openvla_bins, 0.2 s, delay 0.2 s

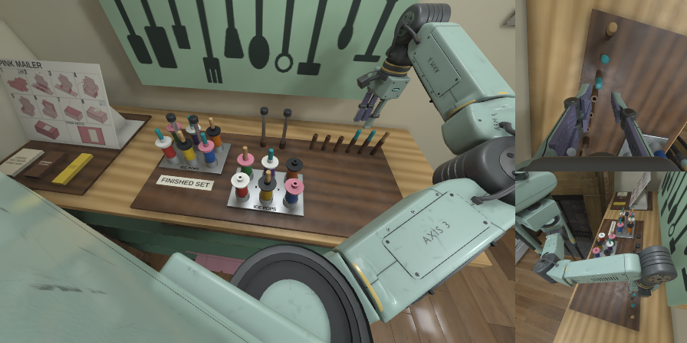R 359 -173 572, -1 63 78, 9 78 -62, 30. Base. Head 26 52. Camera 514, 0 -62 -79

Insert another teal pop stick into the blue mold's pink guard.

128 128 128 128 128 128 64 128 128 128 128 128
